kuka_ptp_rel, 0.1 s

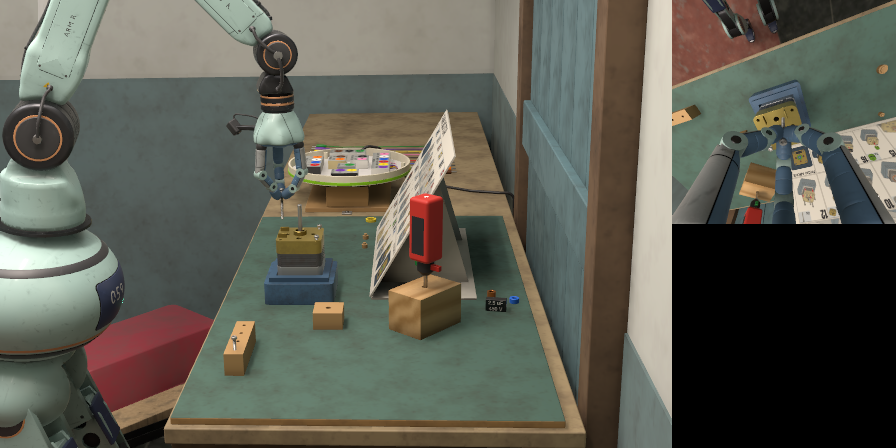R joints -12 12 120 -2 42 -28, 388 79 201, 0 -1 -100, 75 66 0, 0, tips 0 -8 145, 6 4 145, -8 4 145. Torso joints 306. Base. Camera 614 -1718 693, -7 95 -29, 100 6 -2

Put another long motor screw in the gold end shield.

PTP_REL {A1 -0.30, A2 0.66, A3 -0.01, A4 -0.07, A5 -0.64, A6 0.36}
GRIP(0.0)
